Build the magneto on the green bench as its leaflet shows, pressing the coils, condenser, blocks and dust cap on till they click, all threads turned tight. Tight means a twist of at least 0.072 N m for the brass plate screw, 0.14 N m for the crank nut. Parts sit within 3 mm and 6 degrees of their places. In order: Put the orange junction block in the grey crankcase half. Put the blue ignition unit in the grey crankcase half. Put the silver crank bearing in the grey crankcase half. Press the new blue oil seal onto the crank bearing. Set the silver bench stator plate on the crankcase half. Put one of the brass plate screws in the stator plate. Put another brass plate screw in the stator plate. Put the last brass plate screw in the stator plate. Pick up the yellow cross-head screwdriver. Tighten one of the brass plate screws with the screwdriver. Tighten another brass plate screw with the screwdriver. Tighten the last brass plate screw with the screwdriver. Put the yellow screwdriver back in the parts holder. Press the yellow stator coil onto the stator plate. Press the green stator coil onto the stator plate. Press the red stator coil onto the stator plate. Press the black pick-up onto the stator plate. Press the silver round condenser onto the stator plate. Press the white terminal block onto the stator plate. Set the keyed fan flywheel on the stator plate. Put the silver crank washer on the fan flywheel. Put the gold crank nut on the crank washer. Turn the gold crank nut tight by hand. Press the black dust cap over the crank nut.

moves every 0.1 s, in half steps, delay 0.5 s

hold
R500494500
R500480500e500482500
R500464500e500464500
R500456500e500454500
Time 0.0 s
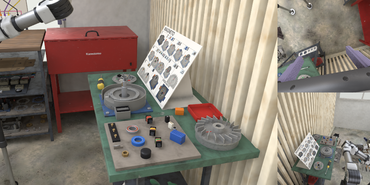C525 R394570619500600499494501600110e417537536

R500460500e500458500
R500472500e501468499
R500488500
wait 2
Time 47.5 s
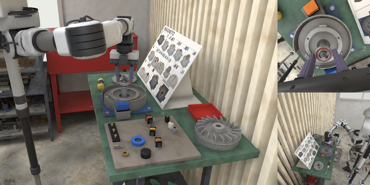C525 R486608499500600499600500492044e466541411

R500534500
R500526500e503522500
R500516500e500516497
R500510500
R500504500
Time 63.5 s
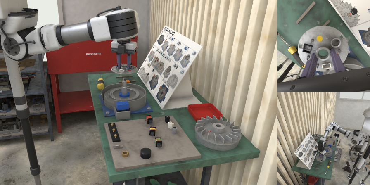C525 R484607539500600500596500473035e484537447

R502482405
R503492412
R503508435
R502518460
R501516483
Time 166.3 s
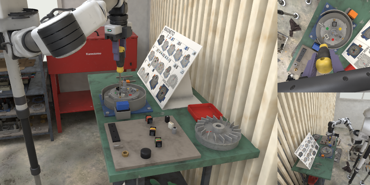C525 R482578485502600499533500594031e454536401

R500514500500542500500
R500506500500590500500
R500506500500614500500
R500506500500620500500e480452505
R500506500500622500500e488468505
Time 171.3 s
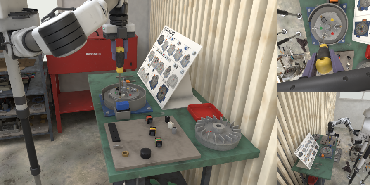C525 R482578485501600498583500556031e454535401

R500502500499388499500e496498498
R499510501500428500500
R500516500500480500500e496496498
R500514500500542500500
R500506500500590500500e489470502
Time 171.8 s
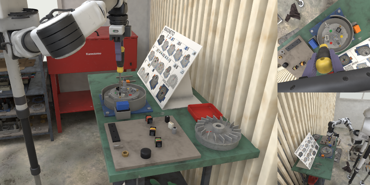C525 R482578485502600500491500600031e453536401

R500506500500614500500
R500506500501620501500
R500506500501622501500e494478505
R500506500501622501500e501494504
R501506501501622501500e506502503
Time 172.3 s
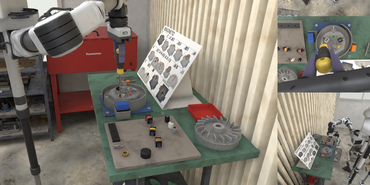C525 R482580485502600500470501595031e451532400

R500506500503622500500e504506502
R500506500501620499500e500500500
R501506501503620500500e503506500
R501506501503620500500e500500500
R501506501501622499500e501504499
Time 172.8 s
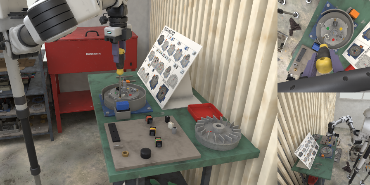C525 R482580485501600497569501572031e450526402

R501506501501622499500e500506497
R501506501501622499500e497504497
R501506501501620499500e497506494
R501506501501620499500e497506494
R501506501501622499500e499510493
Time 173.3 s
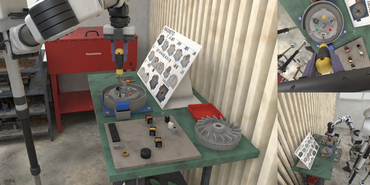C525 R482580485499600497597500475031e450526403

R501506501501622499500e499512493
R503506500501620499500e493502495
R503506500501620499500e495506494
R503506500501622499500e493498498
R503504500500614497500e490490498
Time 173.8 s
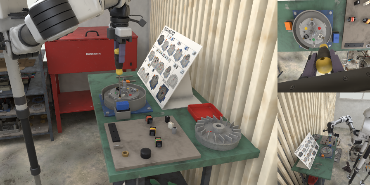C525 R482580485497600498524499403031e450526402

R503504500500574497500
R503504500499530499500
hold
hold
R501496499
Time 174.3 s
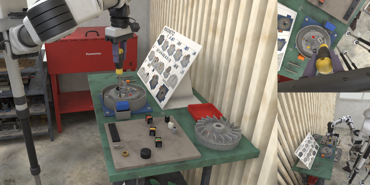C525 R482580485498600501426499432031e448526401

R501488499500494497500
R500486500500454497500
R500492500500410500500
R500500500499386501500e535560500
R500502500500382500500
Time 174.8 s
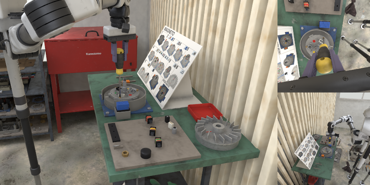C525 R482580485498600501413499450031e448525401

R500500500500382500500e517526504
R500498500500382500500e507502505
R500498500499382499500e503494503
R500500500500382500500e497486503
R500502500500380500500e500496503
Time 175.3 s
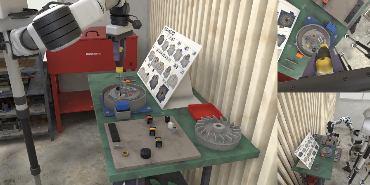C525 R482578485498600500471499404031e453535401

R500500500500380500500e500496503
R500500500500382500500e500498500
R500498500500382500500e500500500
R500500500500382500500e497496500
R500500500500380500500e501508499
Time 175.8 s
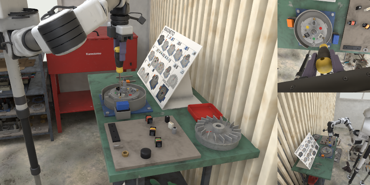C525 R482578485498600498570500428031e454534402

R500500500500380500500e500506497
R500500500500382500500e503514497
R500498500499382499500e495498494
R500500500500382500500e496502496
R500500500500382500500e494498497
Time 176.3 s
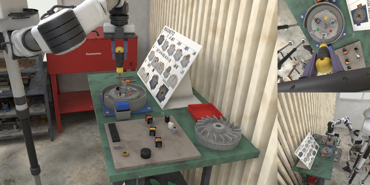C525 R482578485500600497596500527031e454534402

R500500500500380500500e494498497
R500500500499380499500e500508497
R500500500499390499500e496498498
R500510500500428500500e493492498
R500516500500480500500e493492498
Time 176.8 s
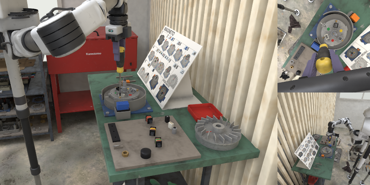C525 R482578485502600499523500597031e453536401

R500514500500542500500e490478501
R500506500500590500500e490472504
R500506500500614500500
R500506500501620501500e487466507
R500506500501620501500e494482503
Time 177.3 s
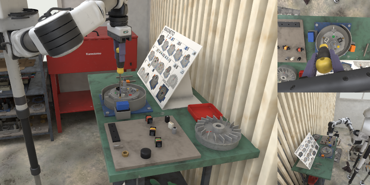C525 R482580485502600501452500588031e452535400

R500506500501620501500e503498503
R500506500503620500500e500500500
R500506500503620500500e503506500
R500506503501620499500e503498503
R500506503501620499500e504504502
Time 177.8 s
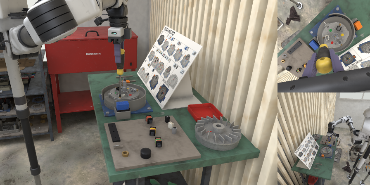C525 R482580485502600498542501591031e449527401

R501506501503620500500e501506499
R501506501503620500500e500506497
R501506501501620499500e502508496
R501506501501620499500e496502496
R501506501501620499500e497506494
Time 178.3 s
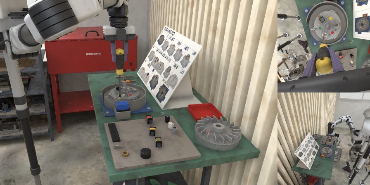C525 R482580485500600496600500507031e450526403

R501506501501614499500e493494498
R501506501501574499500
R503506500501532499500
hold
hold
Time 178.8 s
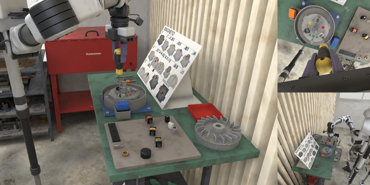C525 R482580485498600497556499417031e450526402

R501494501
R501482501501498499500
R504472502501474499500
R504468504500442497500
R508478509499416499500
R515484513500404500500
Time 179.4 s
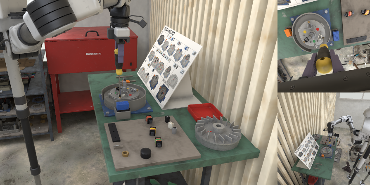C525 R482580485497600498527499404031e449524402

R518488513500398500500
R516492515500396500500e528518515
R518494516500396500500e523510517
R518496516500396500500e515496516
R521498516500396500500e518502516
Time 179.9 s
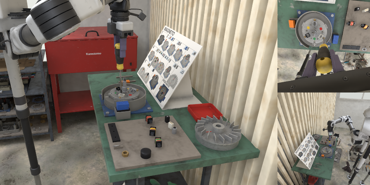C525 R483574486499600498566499425031e454529404

R521498516499396499500e514492515
R519498518501396499500e518504516
R519498518500396500500e515502513
R519500518500396500500e516502518
R519500518499396499500e518506516
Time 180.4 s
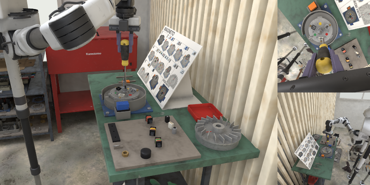C525 R488572491500600498600500509031e460532408

R519500518499396499500e514500515
R519500518499396499500e518508516
R519500518500396500500e511496515
R518502519500396500500e514502515
R516504518499400499500e519518515
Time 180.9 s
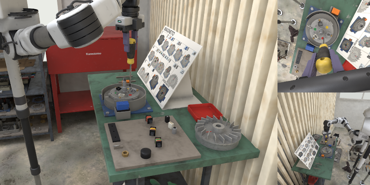C525 R493572495501600499552500586031e465533412

R514508515499406499500e523530517
R511512509500428500500e511514509
R505514506500454500500e499492501
R501510501500478500500e494486500
hold
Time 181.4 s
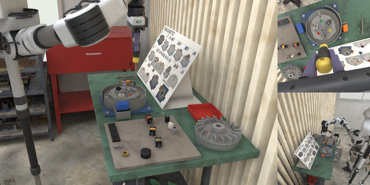C525 R498572500502600500462500592031e469535417

hold
R500500500500500500500
hold
R500508503
R500516503
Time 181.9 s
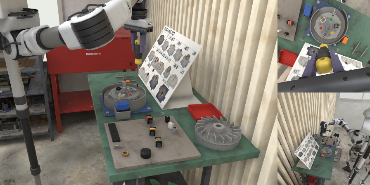C525 R500575502501600501424500565031e470535418

R500522503
R500520500500508500500
R500512500500546500500
R500508500500588500500
R500508500500612500500
R501508499501618501500
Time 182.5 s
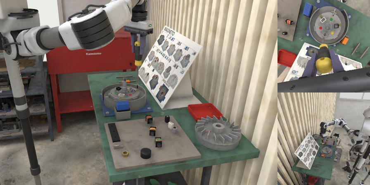C525 R500578502501600501424500565031e470536418

R501508499501618501500
R500508500501618501500e497486503
R500508500501618501500e500494503
R501508501501618501500e506508503
R501508501503620500500e500498503
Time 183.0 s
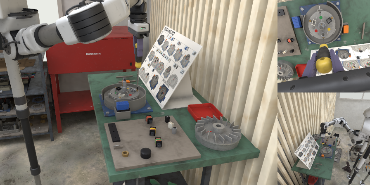C525 R500579502502600499487501599031e468530418

R499508501501620499500e504510499
R499508501501618499500e501502499
R501508501503618500500e504512499
R501508501503618500500e499502499
R501508501503618500500e500506497
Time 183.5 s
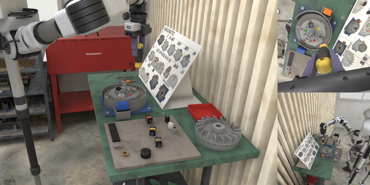C525 R500579502501600497580501560031e467526419

R501508501501618499500e499502496
R501508501501618499500e497498497
R501508501501618499500e499506496
R501508501501618499500e497504494
R503508500501618499500e499510493
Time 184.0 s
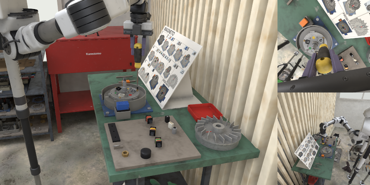C525 R500579502499600497592500460031e468527420

R503508500501618499500e499506493
R503508500501620499500e499510493
R503506500501620499500e497504494
R503506500501618499500e497506494
R503506500500610500500
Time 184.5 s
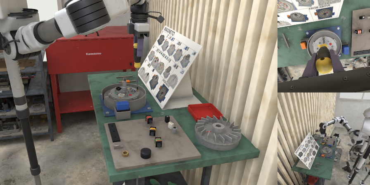C525 R499579502497600499511499401031e467527419

R503506500500572500500e493490498
hold
R500506500499506499500
hold
hold
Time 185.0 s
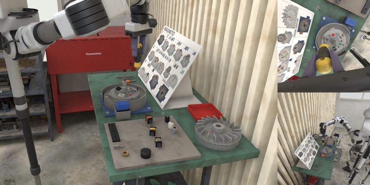C525 R500579502498600501420499440031e466526418

R501496499
R501488499500492500500
R500486500500452500500
R499492501500408500500
R500500500500386500500
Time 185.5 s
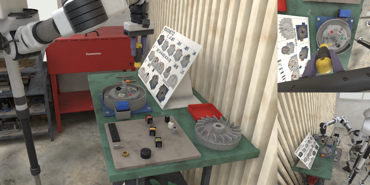C525 R499579502498600501413499451031e466526418

R501500499500382500500
R500500500500382500500
R500500500500382500500e508514503
R500500500500382500500
R500500500501382499500e499494501
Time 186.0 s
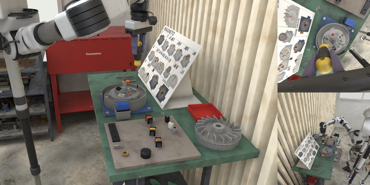C525 R500577502498600500451499413031e468530419

R500500500501382499500
R500498500499382499500e499492501
R500500500500382500500e500494503
R500500500500382500500e500498500
R500500500500380500500e499500499
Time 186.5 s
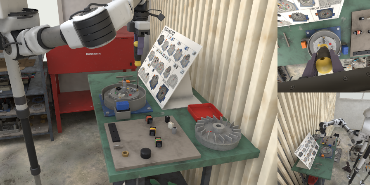C525 R500577502498600498553500415031e471535420

R500500500500380500500
R500500500500382500500e496498496
R500500500500382500500e497498497
R500498500499382499500e497498497
R500500500500380500500e499504496
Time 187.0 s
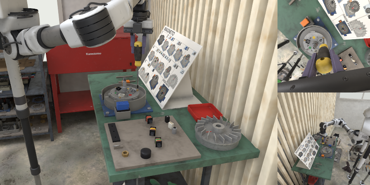C525 R500577502500600498600500505031e471534420

R501500499500380500500e500508497
R500500500500382500500e496498496
R500500500499382499500
R500500500499388499500e501508499
R500510500500428500500e497498497
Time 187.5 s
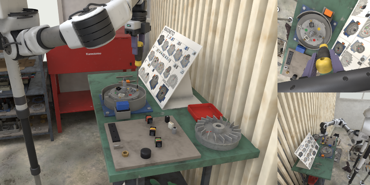C525 R500577502502600499543500590031e470535419

R500518500500480500500e492482497
R500512500500542500500e490474498
R500506500500590500500e493478501
R500506500501616501500
R500506500501620501500
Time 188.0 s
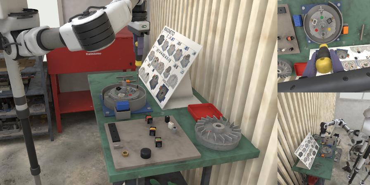C525 R500578502502600501453500588031e470536418

R500504500501620501500e488468505
R499504501500620500500e501494504
R500504503501622501500
R501504501503622500500e504506502
R500504500503620500500
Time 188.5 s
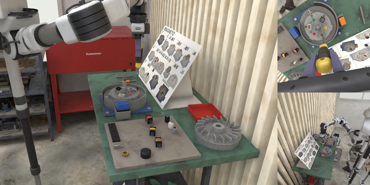C525 R500579502502600499523501597031e467529418

R501504501501620499500e504510499
R500504503501620499500
R500504503501620499500e501506499
R501504501501620499500e499506496
R501504501501620499500e502512496
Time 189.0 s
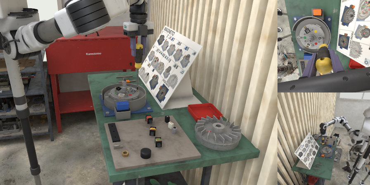C525 R500579502500600497596501527031e467526420

R501504501501622499500e499504496
R501504501501622499500e499506493
R501504501501620499500e497502494
R501502501501620499500e499508493
R501502501501620499500e497504494
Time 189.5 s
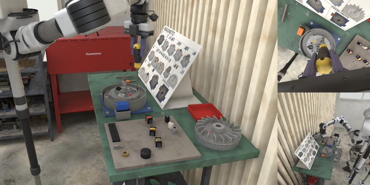C525 R500579502498600497570499428031e468527420

R501502501501620499500e495498494
R501502501501620499500e496500496
R503502500501612499500e499506496
R503502500500572500500
hold
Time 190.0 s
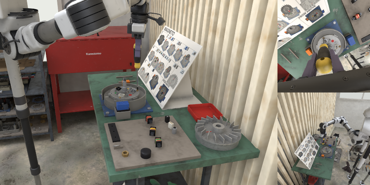C525 R499579502497600500470499405031e467527419

R500502500500504497500
hold
hold
R503494500
R503488500500492500500
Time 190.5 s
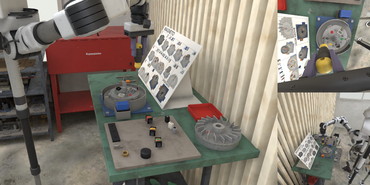C525 R500579502498600501413499451031e467527418

R500488500499452499500
R497494500499408499500e518538502
R500498500500386500500
R501500499500382500500
R500500500500382500500e508516503
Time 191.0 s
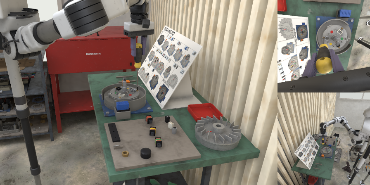C525 R500578502499600502414500449031e466527418

R499500501500382500500e504502504
R500500500499382499500e503496506
R500500500499382499500e500498500
R500500500500382500500e503504503
R500500500500380500500e499494501
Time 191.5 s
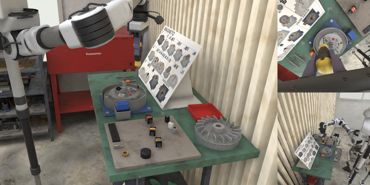C525 R500577502498600500491500400031e470535419

R500500500500380500500
R500498500500382500500e497492500
R500500500500382500500
R501498499500382500500e496492498
R500500500500380500500e497498497
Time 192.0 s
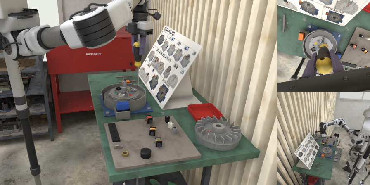C525 R500578502499600498583500444031e471535420

R500500500499382499500
R500500500499382499500e500502500
R500500500500380500500e499502499
R500498500500380500500e495496494
R500500500500382500500e497504494
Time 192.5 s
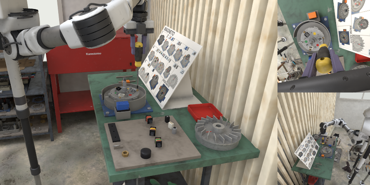C525 R500577502501600498589500546031e470534419

R500500500500382500500e501510499
R500502500500388500500e499500499
R500508500499428499500
R500516500499480499500
R499514501500542500500
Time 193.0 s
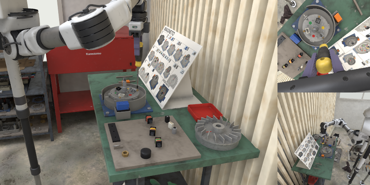C525 R500577502502600500502500600031e470535418

R500506500501590501500
R500506500501616501500e491472502
R500506500501620501500
R501506501501620501500
R500506503501620501500e496484504
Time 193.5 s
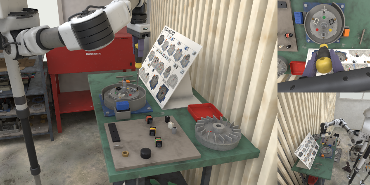C525 R500579502502600500462501593031e470535418

R499506501501622501500e500496503
R500506500503622500500e499496501
R500506500503622500500e501506499
R500506503503620500500e503504503
R500506503501620499500e503508500
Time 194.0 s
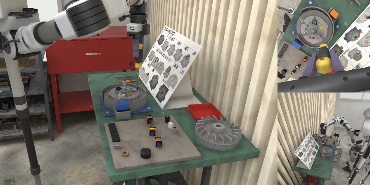C525 R500579502502600498561501579031e467527419

R501506501501620499500
R501506501501622499500e502508496
R501506501501622499500
R501506501501620499500e502512493
R501506501501620499500e496504493
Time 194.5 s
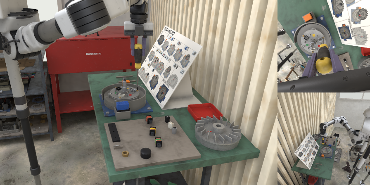C525 R500579502499600496599500484031e468527420

R501506501501622499500e499510493
R503506500501622499500e495500494
R503506500501620499500e499508493
R503506500501620499500e495502491
R501504501500622497500e495496494
